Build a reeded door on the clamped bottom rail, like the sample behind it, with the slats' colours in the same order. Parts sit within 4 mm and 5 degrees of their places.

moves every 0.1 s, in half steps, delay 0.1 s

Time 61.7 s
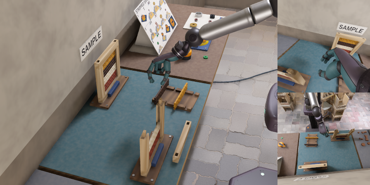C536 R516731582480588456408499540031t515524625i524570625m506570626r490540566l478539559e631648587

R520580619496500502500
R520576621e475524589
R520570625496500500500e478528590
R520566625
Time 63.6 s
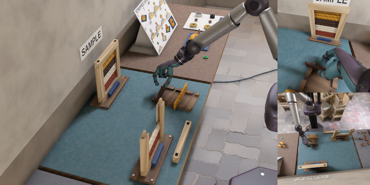C536 R522769629480586453408500540031t515524625i524570625m506570626r490540566l478539559e622666629

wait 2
R496518486t500506500i500495500m500494500
R492536477
R489546472t500506500i500495500m500494500
R491540476t500505500i500495500m500494500
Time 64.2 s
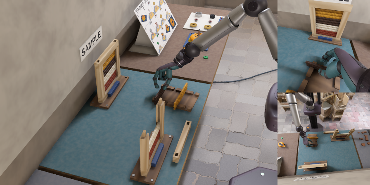C536 R521772627480586453408500540021t515529625i524565625m506565626r490540566l478539559e621668630

R496528482t500504500i500495500m500494500
R499518487t500505500i500495500m500494500
Rt500505500i500494500
Rt500504499i500498500m500497499
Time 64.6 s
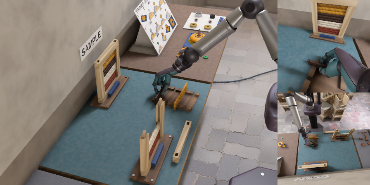C536 R520777625480586453408500540010t515534625i524560626m506558626r490540566l478539559e620672634

Rt501512496i499495498m500494497r500500498l501501498
R502500499t502519492i498492496m500490494r500500497
Rt501515494i499493497m500492496l501501497
Rt501515495i499492498m499490496r500500497
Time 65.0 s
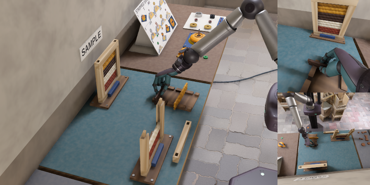C536 R520777624480586453408500540005t516537624i523557625m507557625r490540563l479540557e620673635

Rt501517494i499491497m499489496r500500497l500500498
Rt501518493m499489495l500500498
Rr500500498l501498499
hold
hold
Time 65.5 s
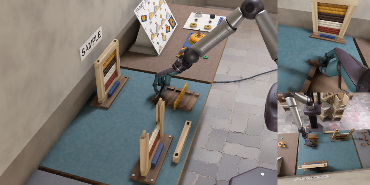C536 R520777624479586453408500540005t516537624i524557625m507556625r490540560l480538555e620673635

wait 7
R502484499
R502466499
R501436497
R501412493
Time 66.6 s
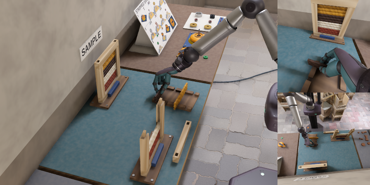C536 R520775624479586453408500540005t516537624i524557625m506556625r490540560l480538555e620671633

R497396470
R495390443500498500500
R492398416
R490408397500496500500
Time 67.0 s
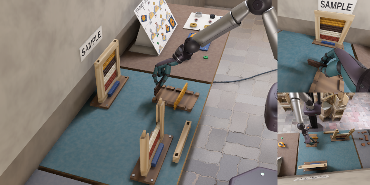C536 R519758619480586453408500540005t516537624i524557625m506556625r490540560l480538555e622661620

R488420384
R488428378
R487430376500498500500
R486432374
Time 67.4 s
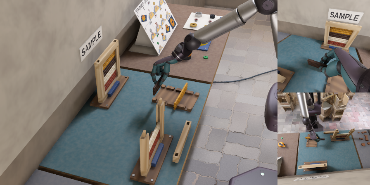C536 R517744598481586452408500538005t516537624i524557625m506556625r490540560l480538555e626652602

R486432374500496500500
R486434374
R487434376
R489434375498498501500
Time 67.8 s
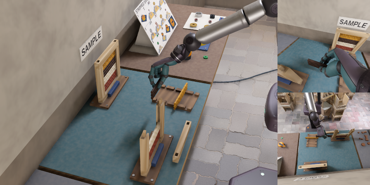C536 R514734577482586452407501537005t516537624i524557625m506556625r490540560l480538555e628649588

R489434375499498503500
R489434375501496502500
R486434374
R486434374500498500500
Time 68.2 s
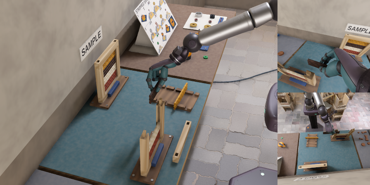C536 R512725559482586452406500535005t516537624i524557625m506556625r490540560l480538555e630648580

R488436373498498501500
R488436373498498501500
R488440373e494516434
R488450373500498500500
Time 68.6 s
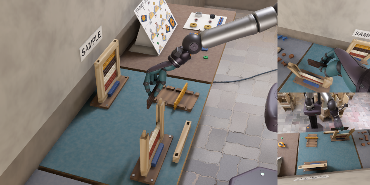C536 R509714538482586451406500534005t516537624i524557625m506556625r490540560l480538555e631649570

R489480386
R492512407500496500500
R495536441
R499542470
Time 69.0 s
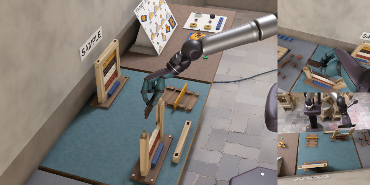C536 R507713519484586451406500533005t516537624i524557625m506556625r490540560l480538555e627653559

R502532490
hold
hold
hold
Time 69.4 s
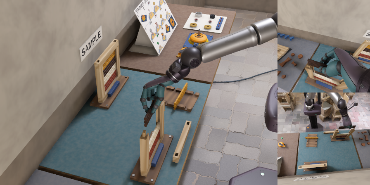C536 R507717518484586451405500532005t516537624i524557625m506556625r490540560l480538555e626654558

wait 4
R503498503
hold
hold
R504500505503502503500
R503504507506502504500
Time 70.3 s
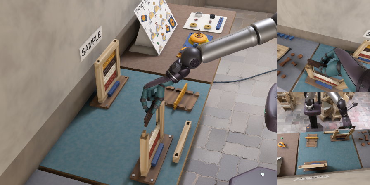C536 R507718518484586451405500532005t516537624i524557625m506556625r490540560l480538555e626654558

R504508505506502504500
R503510503505502502500
R503514501
R503518503
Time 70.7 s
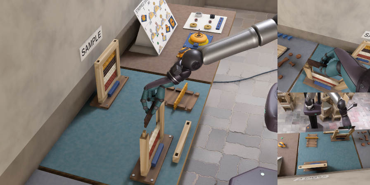C536 R507720519482587454406498534005t516537624i524557625m506556625r490540560l480538555e627654556

R503522503
R503528503
R503534501
R503542501
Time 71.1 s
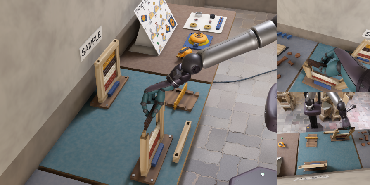C536 R507723519482587455406498534005t516537624i524557625m506556625r490540560l480538555e626655556

R503560501
R503582501
R503598501
R503600503
